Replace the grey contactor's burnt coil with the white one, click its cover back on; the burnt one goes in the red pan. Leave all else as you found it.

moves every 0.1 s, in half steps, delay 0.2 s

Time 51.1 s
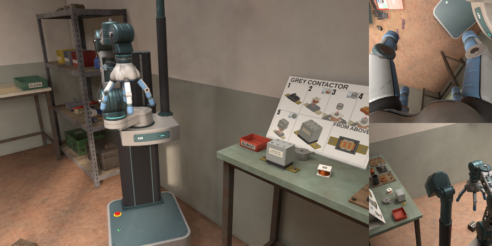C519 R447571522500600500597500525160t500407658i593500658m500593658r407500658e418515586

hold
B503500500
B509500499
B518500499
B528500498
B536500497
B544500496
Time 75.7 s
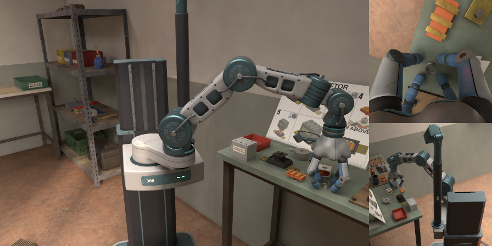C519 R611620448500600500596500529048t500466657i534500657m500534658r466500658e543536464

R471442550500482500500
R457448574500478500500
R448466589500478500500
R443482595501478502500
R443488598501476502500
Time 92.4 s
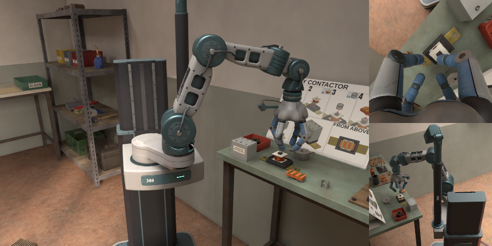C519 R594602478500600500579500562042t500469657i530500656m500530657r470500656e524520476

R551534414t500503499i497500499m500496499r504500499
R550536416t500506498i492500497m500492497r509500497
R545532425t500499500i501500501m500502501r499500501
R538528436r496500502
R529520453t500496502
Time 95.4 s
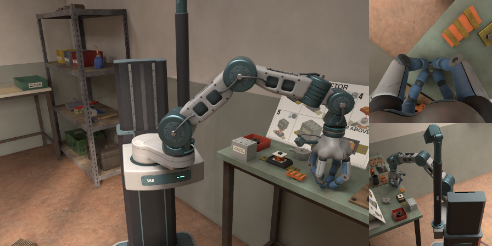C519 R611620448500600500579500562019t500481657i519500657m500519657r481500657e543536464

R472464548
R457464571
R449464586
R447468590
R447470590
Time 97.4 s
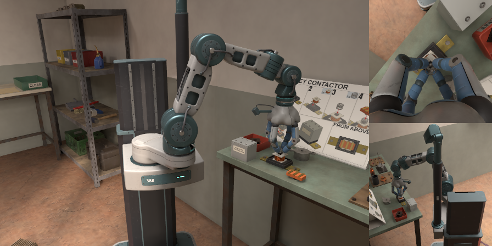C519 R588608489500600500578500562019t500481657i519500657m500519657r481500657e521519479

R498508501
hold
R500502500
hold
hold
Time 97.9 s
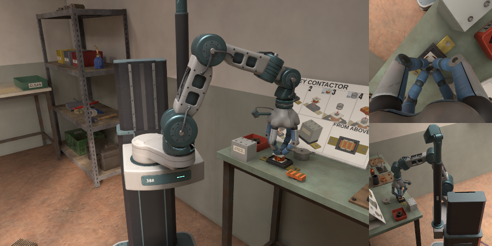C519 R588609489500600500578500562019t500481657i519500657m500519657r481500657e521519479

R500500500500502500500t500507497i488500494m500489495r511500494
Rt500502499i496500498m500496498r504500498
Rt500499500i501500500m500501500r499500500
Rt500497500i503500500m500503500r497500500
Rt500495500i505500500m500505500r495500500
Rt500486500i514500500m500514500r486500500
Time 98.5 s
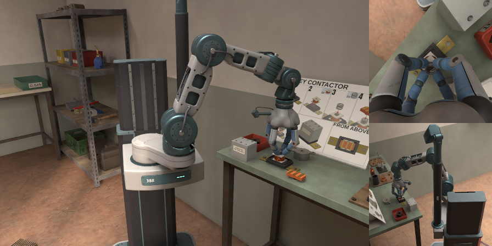C519 R588609489500600500579500562022t500480657i520500658m500521657r480500657e521519479

Rt500488500i512500500m500512500r488500500
Rm500508500r492500500
Ri503500500
Rt500500501
R499498498
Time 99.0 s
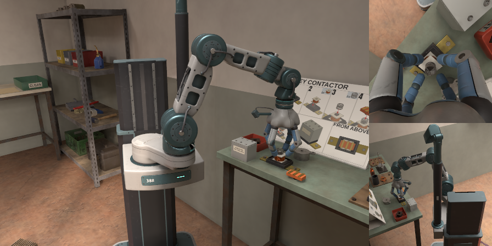C519 R588610489500600500579500562048t500466657i533500658m500534657r467500657e521519479

R499482498
R501466494t500494500i506500500m500506500r493500500
R507460471t500491500i509500500m500509500r491500500
R513468443
R516500422
R519532415
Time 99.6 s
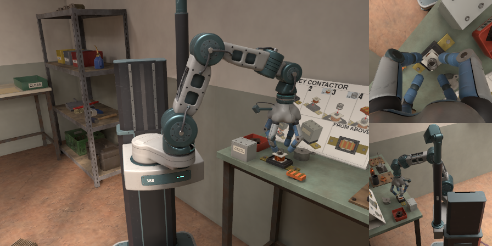C519 R589603485500600500579500562061t500460658i539500658m500540657r460500657e520518477

R516544422
R515540433
R509530451
R506520469
R504508486
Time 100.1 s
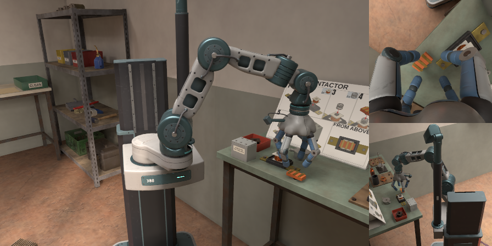C519 R593611465499600500579500562066t500458658i542500658m500542657r458500657e525522470

hold
hold
hold
R497516500
R497534500
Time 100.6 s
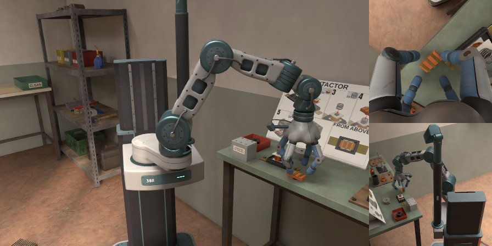C519 R593612462500600500579500562066t500458658i542500658m500542657r458500657e526523470

R500538500
R500528500
R498516501
hold
hold
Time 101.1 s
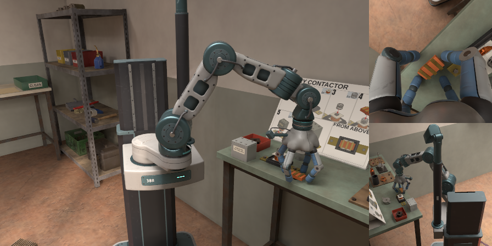C519 R593620462500600500579500562066t500458658i542500658m500542657r458500657e528524469

Rt500506500i495500500m500496500r505500500
hold
Rt500506500i495500500m500496500
Rt500506500i495500500m500496500r505500500
Rt500506500i495500500m500496500r504500500
Rt500506500i495500500m500496500r505500500
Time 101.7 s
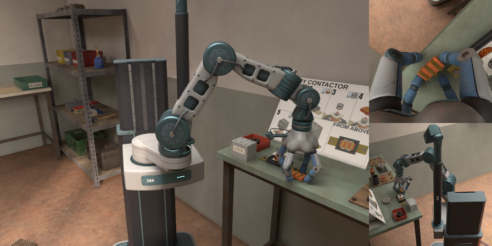C519 R593620462500600500579500562055t500464658i538500658m500539657r462500657e528524469

Rt500506500i500500499m500496501r499500500
Rt500506500m500496501
Rt500506499i500500499m500495500
Rt500506500m500494500
Rt500505500i500500501m500494500
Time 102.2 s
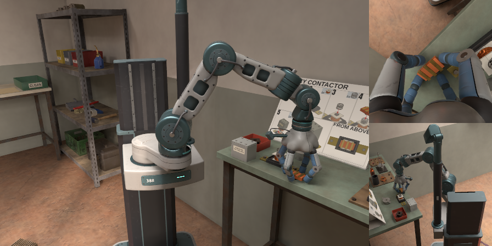C519 R593620462500600500579500562041t500473658i537500658m500533658r463500658e528524469

Rt500505500m500495500
Rt500499500m500494500
Rm500494500
Rt500502499i497500499m500498499r501500499
Rt500507498i491500497m500494497r507500498
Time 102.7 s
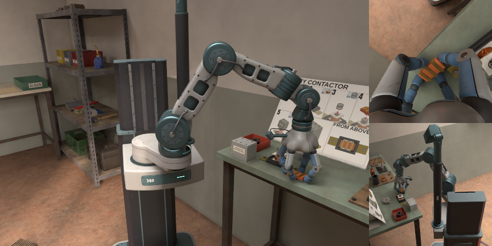C519 R593620462500600500579500562028t500478658i537500658m500525658r462500658e528524469

Rt500511496i486500495m500489494r513500496
Rt500511495i483500494m500484492r517500495
R500496500m500485493
R500480500
R500458503m500486494
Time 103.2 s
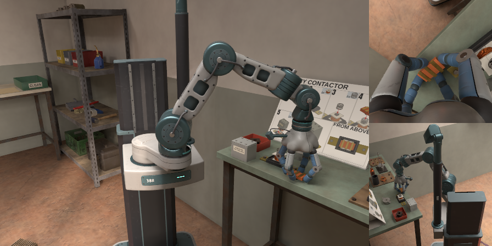C519 R593620462500600500579500562023t500480657i534500657m500523657r465500657e528524469

R496434514
R492420532
R487436563
R484464588
R482486592
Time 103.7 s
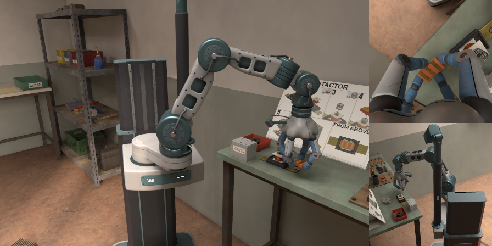C519 R592605467500600500579500562023t500481657i534500657m500522657r465500657e522520473

R482496582
R485500561
R492500540i484501495r515501495
R497500518i484501495m500487494r515501495
R499500506i484501495r515501495
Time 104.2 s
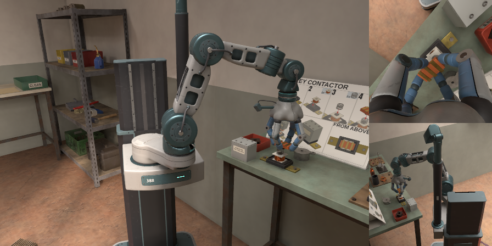C519 R588603488500600500579500562023t500481657i534500657m500522657r465500657e519518479

Ri485502495r515502495
Ri485502495r515502495
Ri484502495r515502495
R496504498i484502495r515502495
R496512498i484502495r515502495
R497514500i484502495r516502495
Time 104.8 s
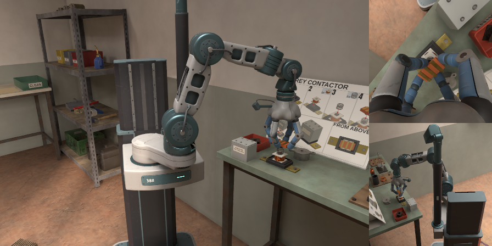C519 R588603489500600500579500562023t500481657i534500657m500523657r465500657e519518479

R498514501500498500500i484502494r516502494
R500512500i484502494r516502494
R500510500i484502494r516502494
Ri485503494r515503494
Ri485503494r515503494
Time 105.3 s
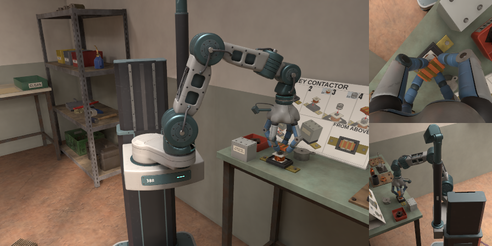C519 R588606489500600500578500562023t500481657i534500657m500523657r465500657e520518479

R499500498i484503495r515503495
Ri484503495r516503495
Ri484503495r516503495
Ri484503495r516503495
Rt500509496i486503495m500488495r514503495
Rt500504498i494501498m500495498r506501498
Rt500499500i501500500m500501500r499500500
Rt500497500i503500500m500503500r497500500
Rt500496500i504500500m500504500r496500500
Rt500481500i513500500m500515500r487500500
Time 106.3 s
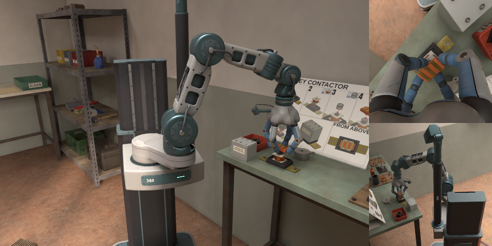C519 R588607489500600500578500562027t500479657i536500658m500524657r463500657e520518479

Rt500476500i516500500m500520500r483500500
Rt500481500i510500500r489500500
Rt500492500i501500500r498500500
Ri496500500r505500500
Rr506500500
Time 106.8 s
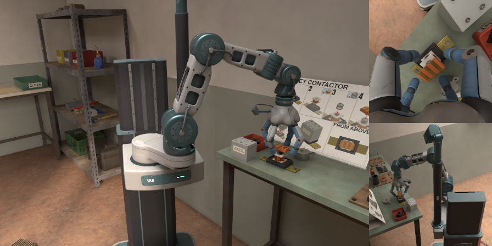C519 R588607489500600500578500562070t500455657i550500658m500544657r448500657e520518479

R500484500
R498464501t500497500i501500500m500503500r499500500
R479452515t500489500i510500500m500511500r490500500
R448450535
R421468549
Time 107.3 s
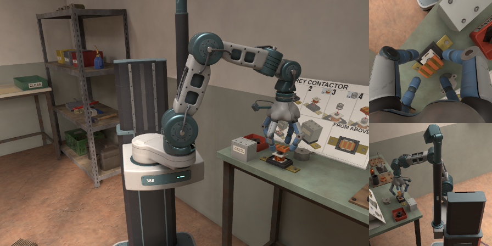C519 R586601490500600500578500562078t500451658i549500658m500548657r451500657e517517479

R409492556
R411510555
R418518551
R436520539
R461520524
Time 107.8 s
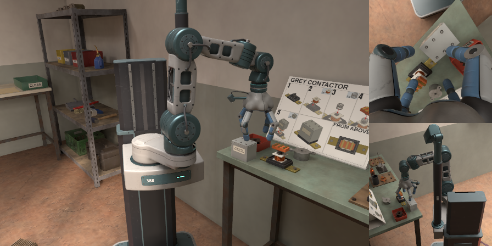C519 R564598504501600499578500562093t500444658i556500658m500556657r444500657e499514478

R480514511
R493506504
hold
hold
R501518502500502500500t500502500i498500500m500498500r502500500
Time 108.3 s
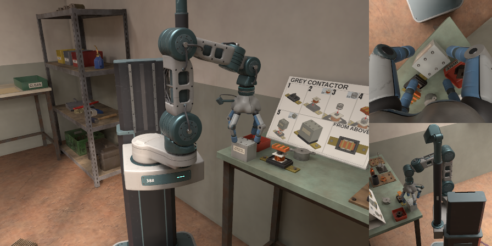C519 R559601507500600500578500562093t500444658i556500658m500556657r444500657e497514477

R500534503t500504500i495500499m500495500r505500500
R500542503t500501500i499500500m500499500r501500500
R499540498t500505499i492500499m500492499r508500499
R499532498t500499500i501500500m500501500r499500500
R500522500t500499500
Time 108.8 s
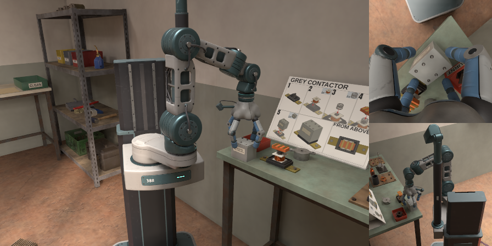C519 R559610508500600500579500562087t500447657i553500657m500553657r447500657e500514479

R500512500r497500501
hold
hold
Rt500505500i495500500m500495500r505500500
hold
Rt500505500r505500500
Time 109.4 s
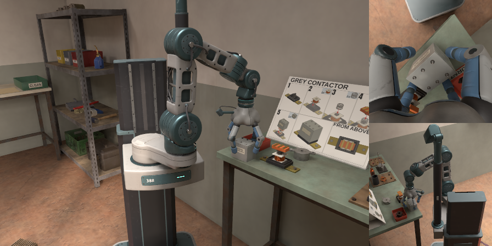C519 R559613508500600500579500562088t500446657i554500657m500554657r446500658e501514479

Rt500505500i495500500m500495500r505500500
Rt500505500i495500500m500495500r505500500
Rt500505500i495500500m500495500r505500500
Rt500505500i501500500m500495500r501500500
Rt500505500i501500500m500495500
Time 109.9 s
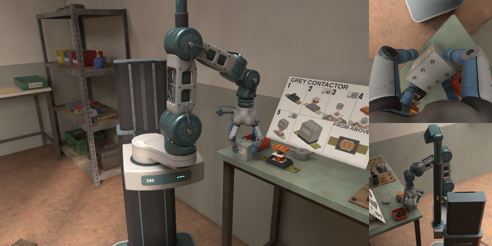C519 R559613508500600500579500562072t500455657i548500657m500546657r453500658e501514479

Rt500505500m500495500
Rt500505500m500495500
Rt500505500m500495500
Rt500505500m500495500
Rt500499500m500496500
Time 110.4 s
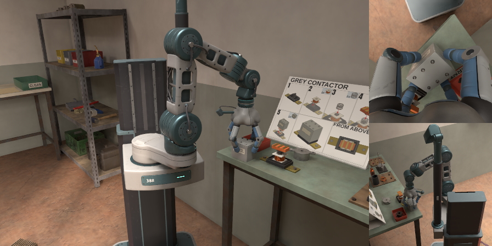C519 R559613508500600500579500562059t500462657i549500658m500540657r453500658e501514479

Rt500505498i491500498m500493498r509500498
Rt500517494i474500493m500476491r527500492
Rt500527488i459500484m500463481r541500483
R500496500t500529486i456500481m500459477r544500480
R500482500
R502462499
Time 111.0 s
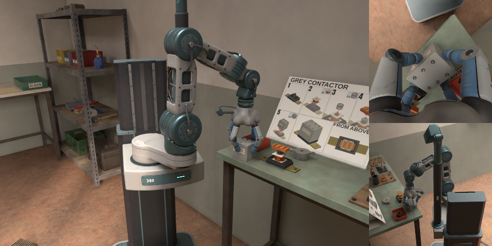C519 R559612508500600500579500562051t500465657i546500657m500535657r455500657e501514479

R509436495t500527487
R523418487
R544424472
R567442458
R580462450
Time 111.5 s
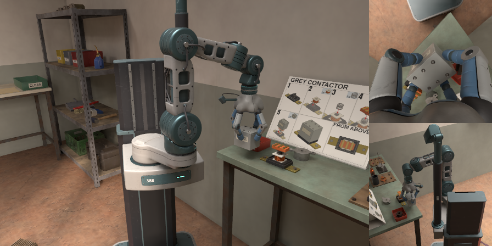C519 R564596504500600500579500562051t500465656i546500657m500535657r456500657e499514478

R586476448
R579484451
R567492458
R548500471
R530506483
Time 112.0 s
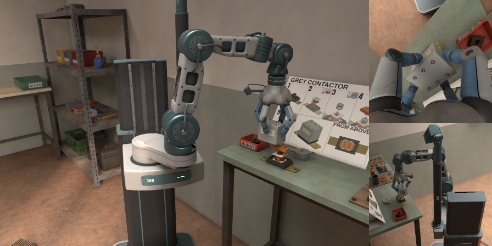C519 R584590491499600500579500562051t500465656i546500657m500535657r456500657e514516480

R512506493
R503502497
hold
hold
R500516500499500498500
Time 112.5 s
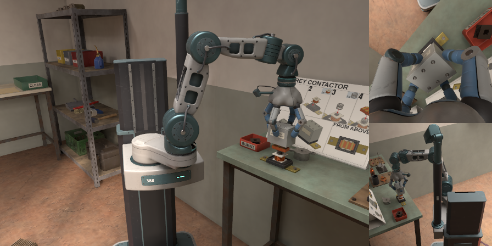C519 R588591489500600500579500562051t500465656i546500657m500535657r456500657e517517480

R497534500500500497500
R494548499501500494500
R492552499501500492500
R492548499501500492500
R493538501501500494500
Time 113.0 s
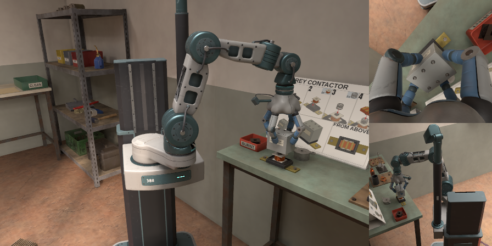C519 R587600489504600500579497562051t500465656i546500657m500535657r456500657e516517479

R497524500
R500514500
R506506498
R512502498
R512504498500500503500
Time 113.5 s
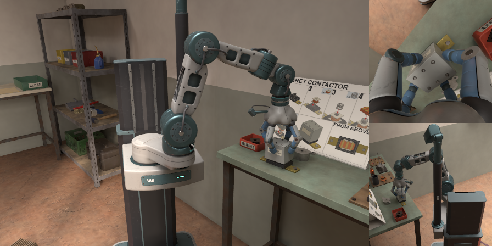C519 R587607489506600500579495562051t500465656i546500657m500535657r456500657e516517479

R510508500499500506500
R507514499498500507500
R504520499499500506500
R500522500
R499528498
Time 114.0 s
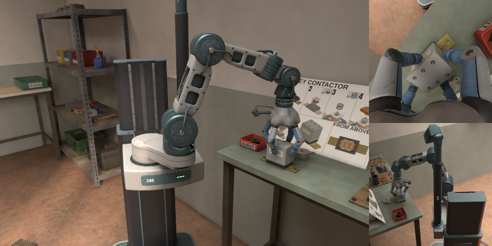C519 R588608489501600500579499562051t500465656i546500657m500535657r456500657e521519479

R500528500
R500526500
R500516500
R500506500
R500498500
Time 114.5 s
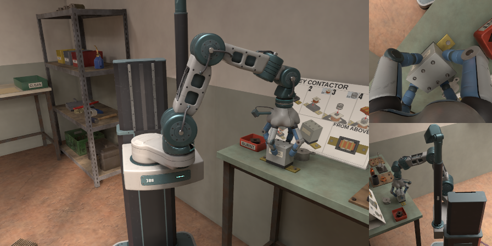C519 R588608489501600500579499562051t500465656i546500657m500535657r456500657e521519479

R500494500
R500492500
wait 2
R500494500t500514495i477500493m500478491r523500493
Rt500501500i499500500m500501500r500500499
Rt500498500i502500500m500502500r498500500
Rt500496500i504500500m500504500r496500500
